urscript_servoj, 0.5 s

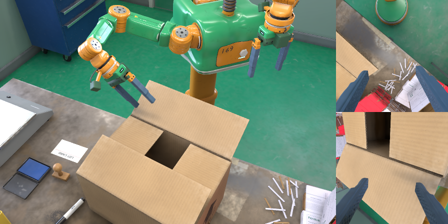R joints 70 132 -71 99 -36 88 19, 202 -363 1164, 39 53 -75, -62 -45 -64, 80. L joints 146 -16 -127 37 -19 109 -134, 329 -26 1297, 0 0 -100, 0 100 0, 80. Torso joints 916. Camera 899 -520 1850, -66 23 -72, 34 94 -1
servoj([1.2299, 2.2998, -1.2365, 1.7221, -0.6219, 1.5385, 0.3283]) # right
rq_move(0) # right
servoj([2.5558, -0.2751, -2.2187, 0.6378, -0.3284, 1.9109, -2.3402]) # left
rq_move(0) # left
set_torso([0.916])

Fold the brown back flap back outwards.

servoj([1.2180, 2.0044, -1.3211, 1.2739, -0.7002, 1.4370, 0.1554]) # right
servoj([2.5555, -0.2728, -2.2194, 0.6392, -0.3291, 1.9122, -2.3416]) # left
